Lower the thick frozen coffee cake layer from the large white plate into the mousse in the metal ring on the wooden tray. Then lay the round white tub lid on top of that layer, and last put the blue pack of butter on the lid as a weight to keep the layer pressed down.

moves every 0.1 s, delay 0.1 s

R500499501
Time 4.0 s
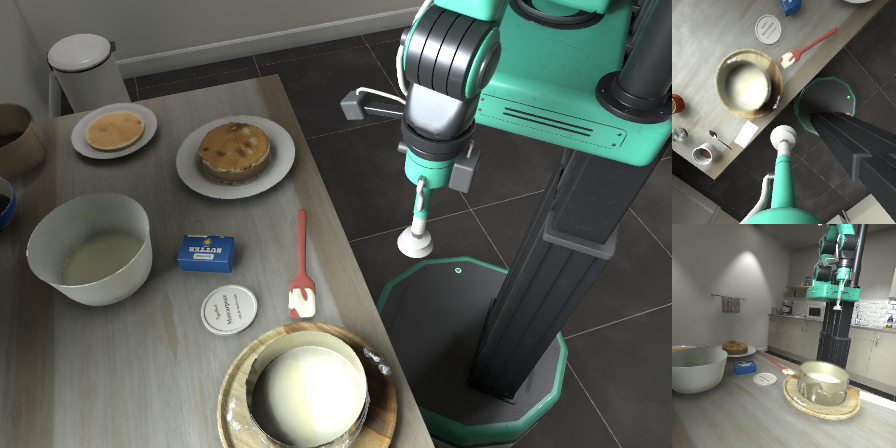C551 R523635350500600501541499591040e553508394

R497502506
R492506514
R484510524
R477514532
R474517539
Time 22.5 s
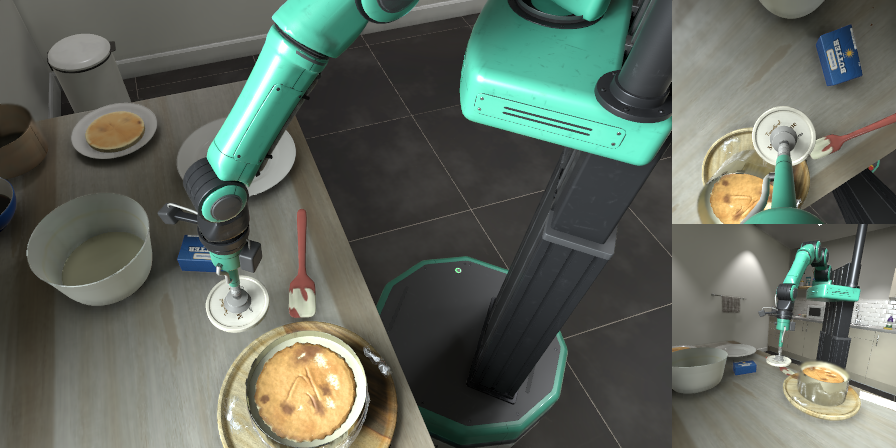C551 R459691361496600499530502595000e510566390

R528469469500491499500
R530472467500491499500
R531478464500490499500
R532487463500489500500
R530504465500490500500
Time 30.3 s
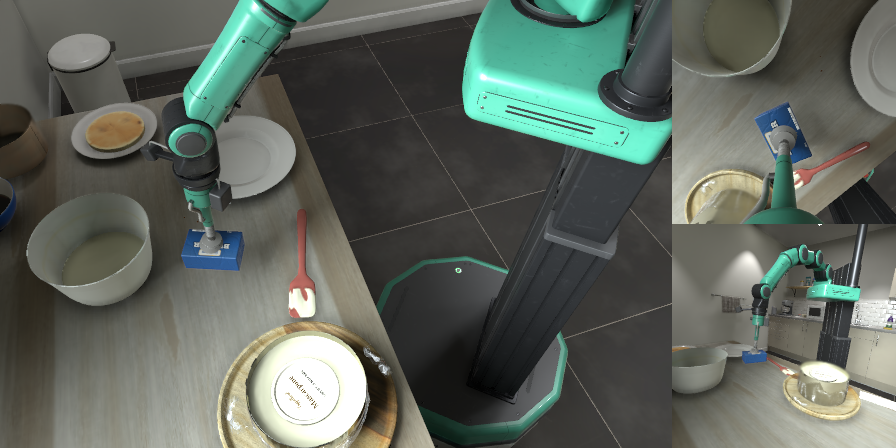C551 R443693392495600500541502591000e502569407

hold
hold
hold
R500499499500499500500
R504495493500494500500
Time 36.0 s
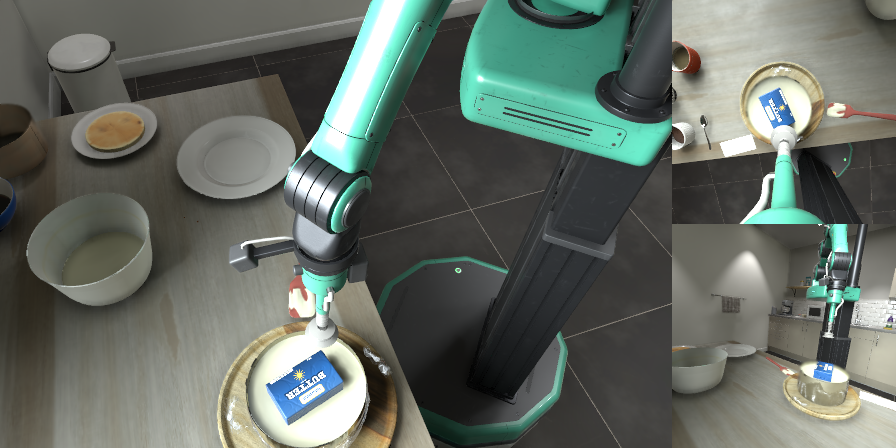C551 R493663333496600497476502597040e533537378

hold
hold
hold
hold
hold
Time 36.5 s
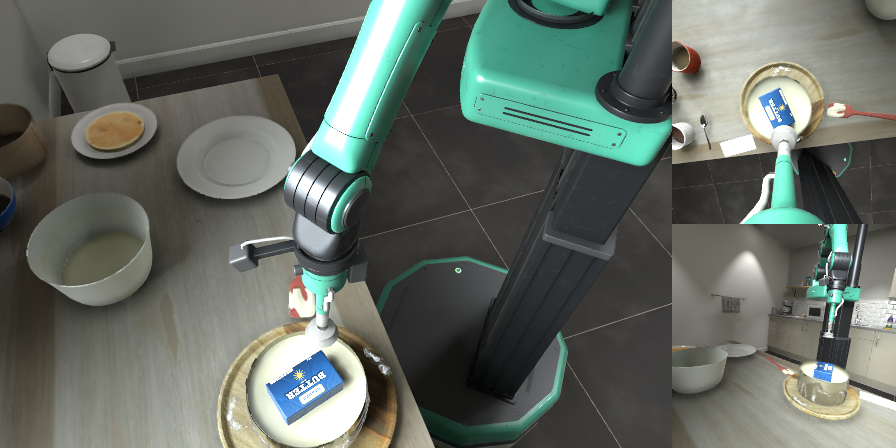C551 R493663333496600497476502597040e533537378

done
